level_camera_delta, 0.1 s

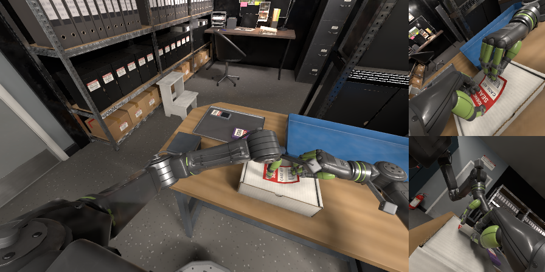R 302 441 293, -71 67 23, -65 -74 16, 0, tips 16 41 124, 20 51 126, 4 50 126, -12 47 121, -28 49 109. L 232 450 310, 12 99 -5, -59 3 -81, 35, tips 15 -22 124, 21 -71 126, 4 -72 125, -12 -72 121, -27 -75 109. Base. Head 20 43. Camera 548, 0 68 73, 100 0 0

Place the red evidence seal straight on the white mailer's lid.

R499500500t502517494i499488495m500496498l500500500 L502508498499499499499t500500500m500500500r500500500l500499500 B500500500 E500500
